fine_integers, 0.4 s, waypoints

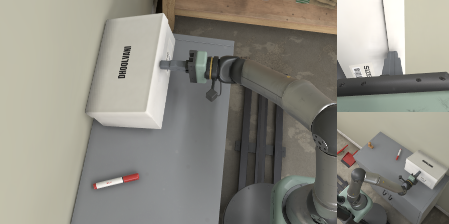R 538 -315 163, 99 -1 -13, 13 0 99, 0. Camera 469 184 1133, 4 -35 -94, -99 -13 1
53778,-31459,16286,13059,12953,11383,0

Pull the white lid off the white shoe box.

52450,-31476,14745,13078,12956,11398,0
